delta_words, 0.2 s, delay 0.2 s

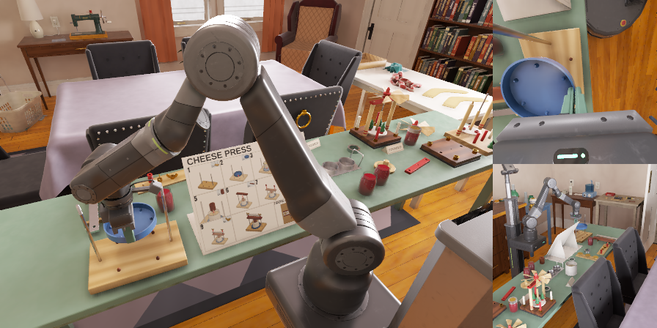R -290 581 516, 1 100 0, 36 0 -93, 2. Base. Camera 731, 1 56 83, 100 -1 0

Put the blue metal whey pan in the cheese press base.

R right 5 down 15 near 9 tipaway 0 close 2 B500500500
